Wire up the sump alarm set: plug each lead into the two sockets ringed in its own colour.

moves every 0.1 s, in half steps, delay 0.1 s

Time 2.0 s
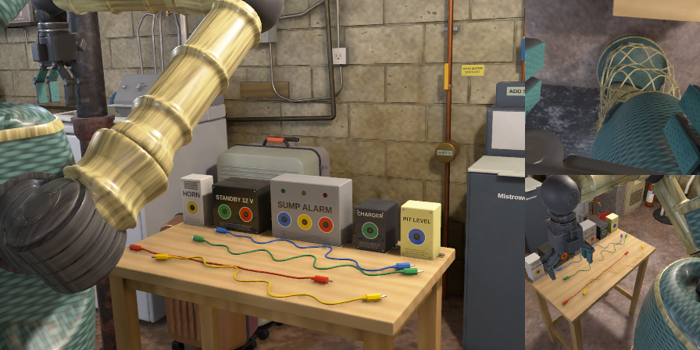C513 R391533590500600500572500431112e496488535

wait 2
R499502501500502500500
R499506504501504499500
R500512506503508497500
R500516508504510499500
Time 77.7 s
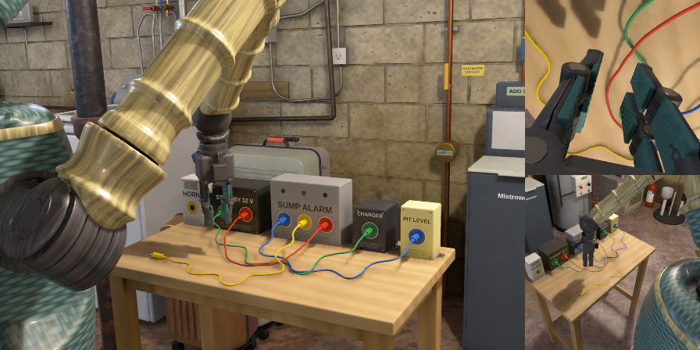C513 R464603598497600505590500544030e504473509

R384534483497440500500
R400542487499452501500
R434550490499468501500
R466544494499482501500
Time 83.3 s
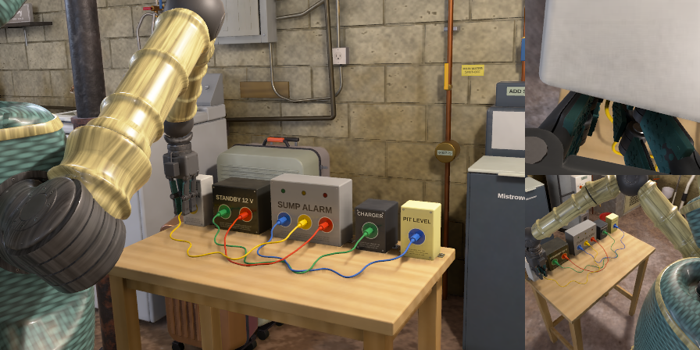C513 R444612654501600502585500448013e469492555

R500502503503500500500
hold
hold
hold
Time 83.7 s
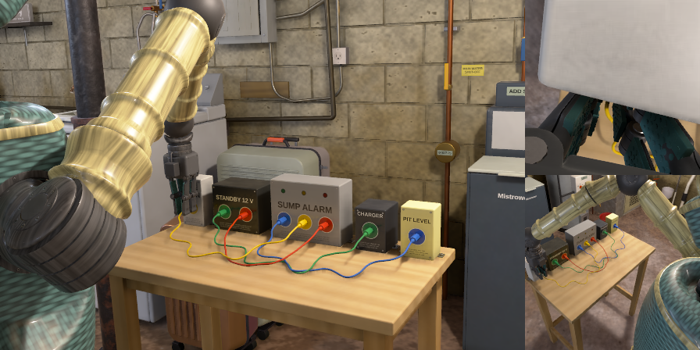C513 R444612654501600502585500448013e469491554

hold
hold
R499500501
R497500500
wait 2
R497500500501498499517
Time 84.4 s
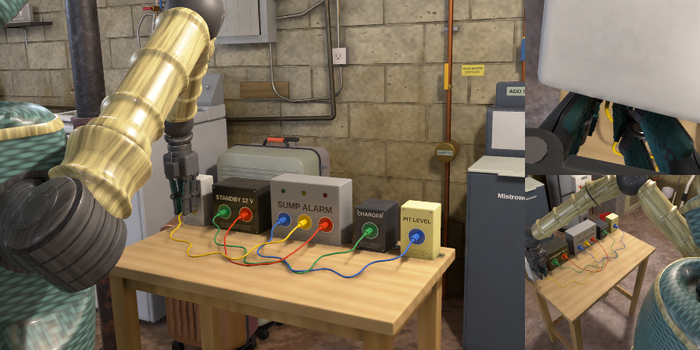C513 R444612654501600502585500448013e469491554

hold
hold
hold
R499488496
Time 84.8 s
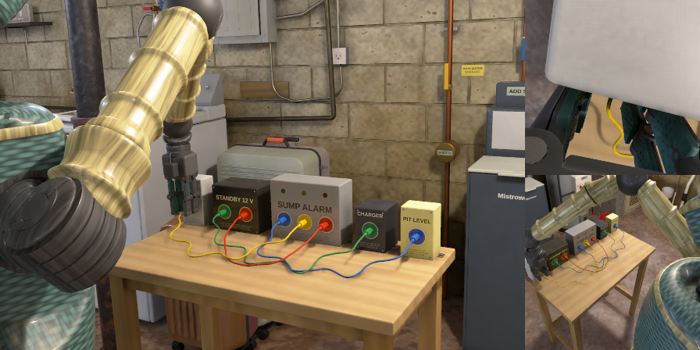C513 R444612654502600503586500448030e468491554

R494466491
R486440477500500500530
R475418457e497442452
R466412440
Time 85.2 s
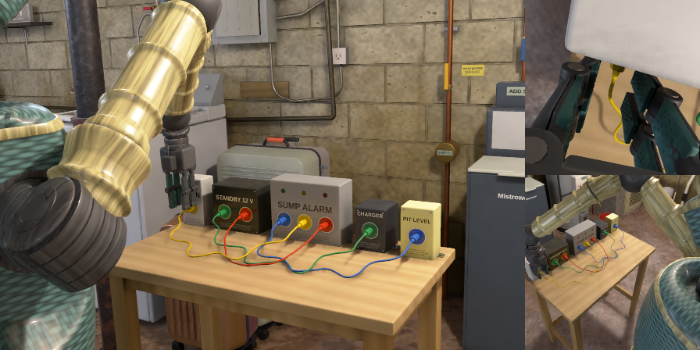C513 R441603651502600503586500448042e467482548

R458420429
R459436433
R469452452
R485470473
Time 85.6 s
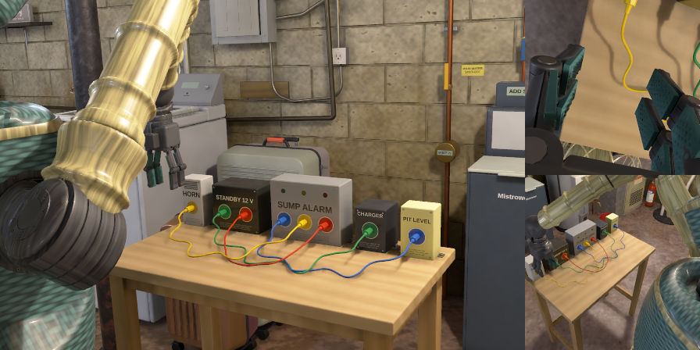C513 R433587637502600504586500449060e464469535

R493488490
hold
hold
hold
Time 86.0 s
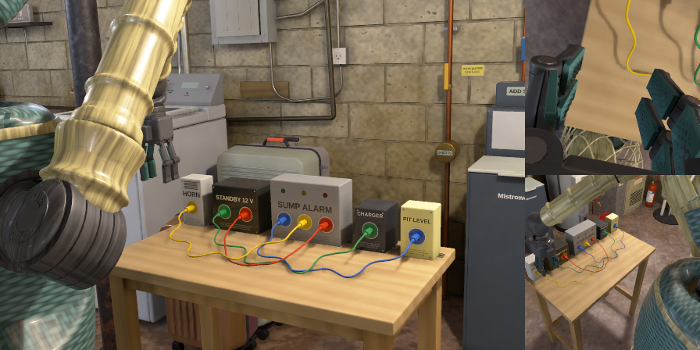C513 R432585635502600503586500449060e464468534

hold
hold
hold
hold
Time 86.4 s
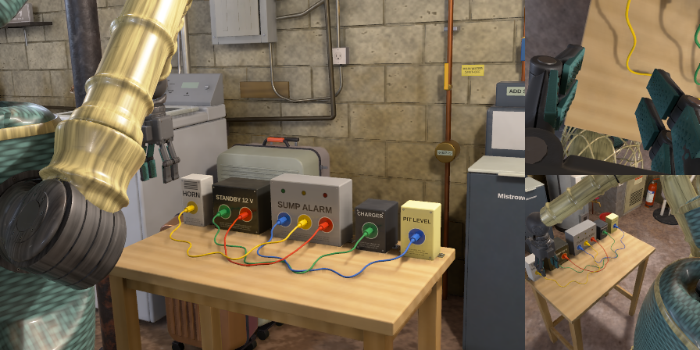C513 R432585635501600503586500449060e464468534

hold
hold
hold
hold
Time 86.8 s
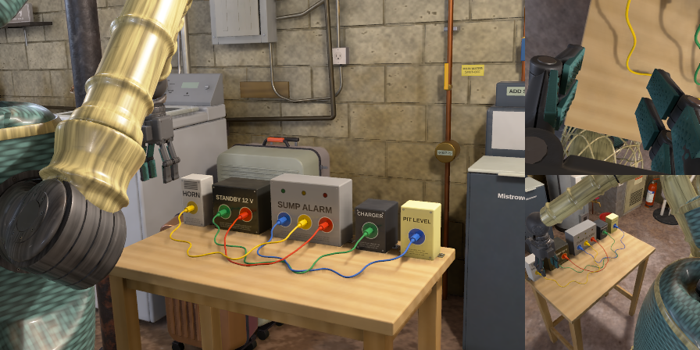C513 R432585635501600503586500449060e464468534

done
